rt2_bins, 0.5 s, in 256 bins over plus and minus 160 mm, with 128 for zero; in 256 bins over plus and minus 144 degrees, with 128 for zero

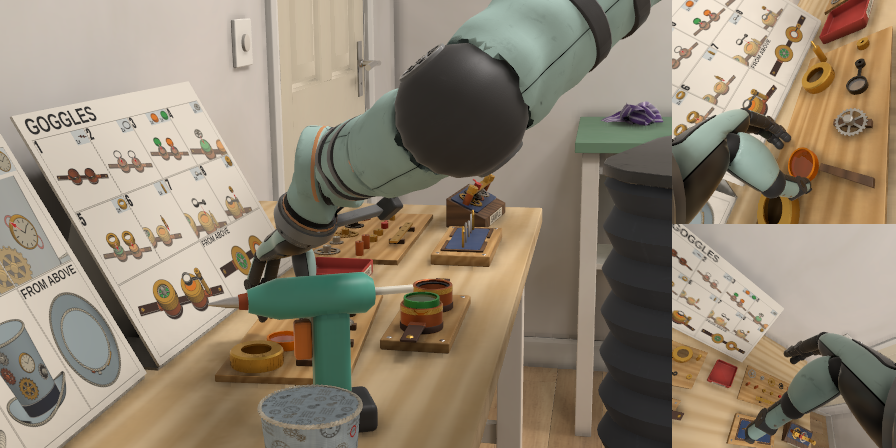R 405 2 407, 0 0 -100, 100 0 0, 81, tips 13 -10 103, 18 89 104, 3 90 105. L 436 288 41, 0 0 -100, -98 20 0, 47, tips 13 -9 105, 20 -69 105, 6 -69 105. Camera -214 1082 374, 57 -79 -22, -81 -58 -3

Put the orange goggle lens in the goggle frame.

0 128 128 128 128 128 128 0 128 128 128 128 128 128 128 128 128 129 129 116 128 128 128 105 128 128 128 128 128 128 128 128 128
